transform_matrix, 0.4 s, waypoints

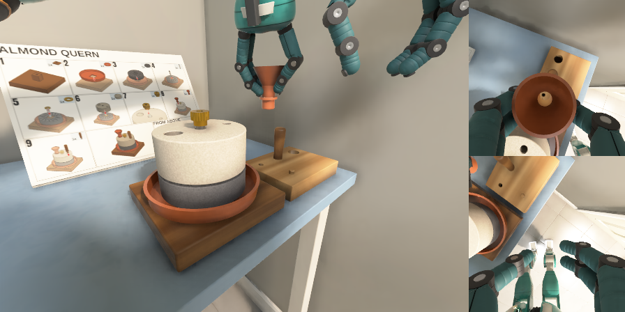R 455 -108 1021, 0 0 -100, -3 -100 0, 34, tips 0 -26 146, 12 24 146, -12 25 147. L 583 3 989, 35 -15 -92, -38 -92 0, 16, tips 0 16 145, 12 -18 146, -12 -16 146. Base. Head 8 22. Camera 195 13 1005, 92 13 -37, 14 -99 0
right matrix: 0.999 -0.034 0.004 0.455 -0.034 -0.999 0.000 -0.108 0.004 0.000 -1.000 1.021; gripper: 0.034; thumb: 0.000 -0.026 0.146; index: 0.012 0.024 0.146; middle: -0.012 0.025 0.147
left matrix: 0.853 -0.383 0.354 0.583 -0.355 -0.924 -0.145 0.003 0.383 -0.002 -0.924 0.989; gripper: 0.016; thumb: 0.000 0.016 0.145; index: 0.012 -0.018 0.146; middle: -0.012 -0.016 0.146
base: 0.000 0.000 0.000
head: 0.138 0.383

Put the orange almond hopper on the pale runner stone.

right thumb: 0.000 -0.027 0.145; middle: -0.012 0.025 0.146
left matrix: 0.916 -0.151 0.371 0.510 -0.141 -0.989 -0.052 0.070 0.374 -0.005 -0.927 1.017; gripper: 0.001; thumb: 0.000 0.008 0.142; index: 0.012 -0.011 0.144; middle: -0.012 -0.010 0.144
